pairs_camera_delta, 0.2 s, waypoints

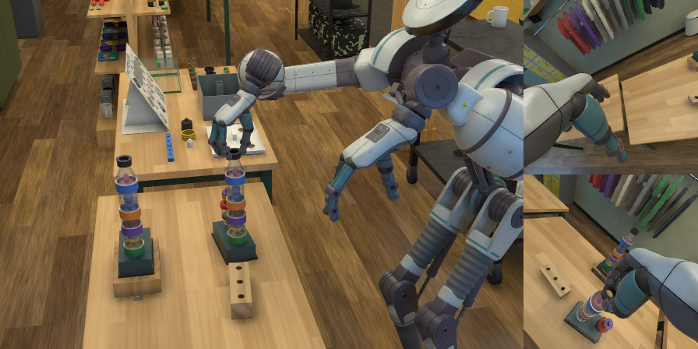R -79 -67 1849, 3 91 42, -88 22 -42, 29, tips 21 31 153, 34 80 154, 9 81 153. L 195 51 1267, 0 89 45, 90 -20 39, 119, tips 22 14 152, 30 -130 154, 6 -130 154. Base. Camera 1123, -1 -89 -45

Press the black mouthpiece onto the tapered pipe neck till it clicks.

R: position x=-1 y=+10 z=+6 rotation rx=+0.0 ry=+0.2 rz=-0.6 grip=-15 thumb thumb_x=+4 thumb_y=+34 thumb_z=-12 index index_x=-3 index_y=-18 index_z=-6 middle middle_x=-1 middle_y=-13 middle_z=-4 | L: position x=-1 y=+0 z=+0 rotation rx=+0.4 ry=+0.1 rz=-0.5 | base forward=+0 left=+0 turn_left=+0.0
